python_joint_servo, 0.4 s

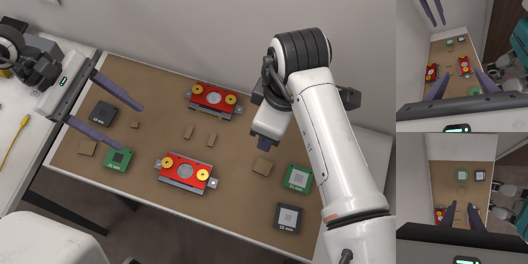R joints 129 4 -125 59 -41 89 128, 530 -60 197, -1 0 -100, -100 -6 1, 35. L joints 87 76 -72 110 -51 71 -51, 421 201 162, 11 -73 -68, -99 -11 -4, 80. Torso joints 286. Camera 252 -98 844, 31 22 -92, 51 -86 -4
right.servo_j([2.257, 0.077, -2.180, 1.029, -0.721, 1.556, 2.238])
right.gripper.move(0.035)
left.servo_j([1.520, 1.327, -1.253, 1.925, -0.888, 1.247, -0.891])
left.gripper.move(0.080)
torso.move(0.286)

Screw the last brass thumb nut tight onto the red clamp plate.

right.servo_j([2.258, 0.077, -2.180, 1.030, -0.721, 1.555, 2.239])
left.servo_j([1.518, 1.363, -1.252, 1.957, -0.894, 1.209, -0.802])
